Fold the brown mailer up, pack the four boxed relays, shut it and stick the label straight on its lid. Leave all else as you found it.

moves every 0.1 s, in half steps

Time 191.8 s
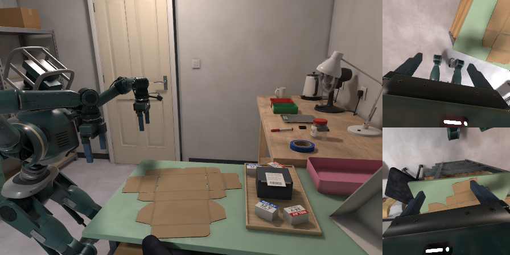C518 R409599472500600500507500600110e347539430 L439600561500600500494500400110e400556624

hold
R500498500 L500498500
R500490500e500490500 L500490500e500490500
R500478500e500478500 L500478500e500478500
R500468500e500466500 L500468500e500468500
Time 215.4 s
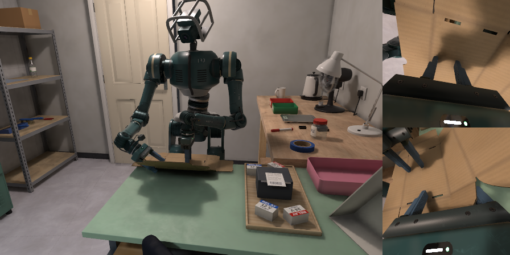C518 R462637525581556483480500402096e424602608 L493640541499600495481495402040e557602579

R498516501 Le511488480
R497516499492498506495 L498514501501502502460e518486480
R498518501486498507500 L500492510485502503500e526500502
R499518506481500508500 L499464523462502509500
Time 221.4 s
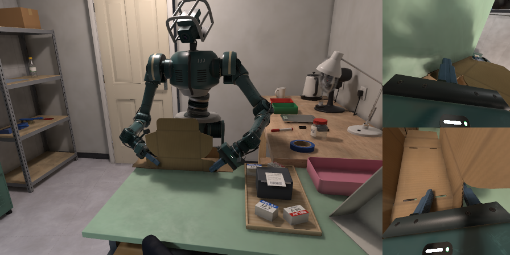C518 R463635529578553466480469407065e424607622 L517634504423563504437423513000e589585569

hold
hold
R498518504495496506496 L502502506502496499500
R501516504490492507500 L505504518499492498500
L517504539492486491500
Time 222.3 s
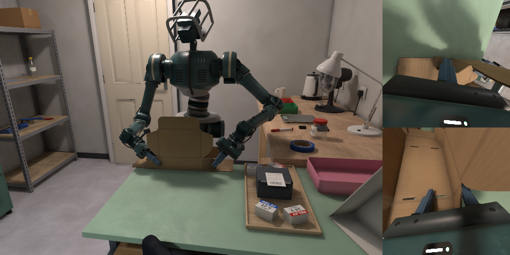C518 R463635529578552466484465408061e424608622 L521635515437574476422438512000e607582582

L490502531469486463500
L477502533478490461500
L460502540488496462500
L444500531496498469500
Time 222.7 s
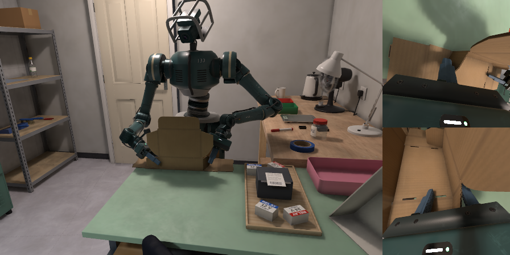C518 R463635529578552466484465408061e424607622 L516635523461583459408464516000e603586582

L433500519498500480500
L427500497499500488500
L431500474501502494500
L481500486504502499500
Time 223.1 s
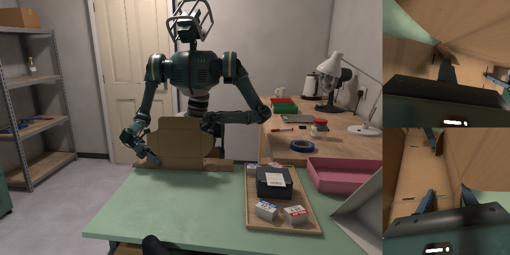C518 R463635529578552466484465408061e424607622 L502634524470586459405474516000e587593576

L551500521509502499500
R498518504 L599504538519504496500e589462524
L609502539531510496500
L603500548537510497500
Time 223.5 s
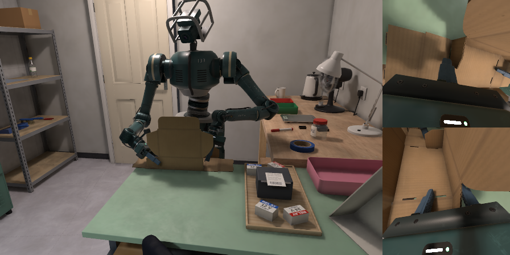C518 R463635529578552466484465408061e424608622 L518635530471591472405474516000e601586579

L596500565535510495500
L579502579528508495500
L560502587522506497500
L530504593513504498500
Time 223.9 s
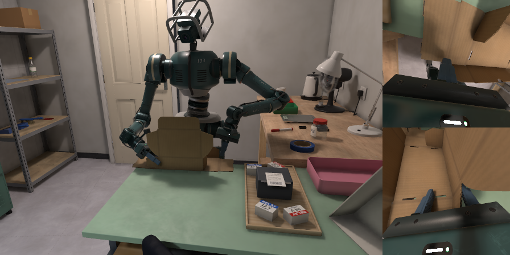C518 R463635529578552466484465408061e424607622 L535634546472596493405474516000e615575586

L500504595506502498500
L454504568
L416502529
L435500487502494499500
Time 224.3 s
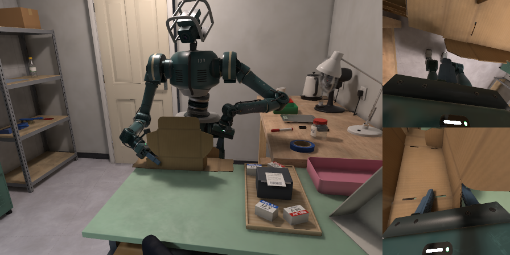C518 R463635529578552466484465408061e424608622 L527635560473596496405474516000e613580588

L494500453504484499500
L519500436507466500500
L504500432508448502500e481508484
L477500438510438500500e461524478
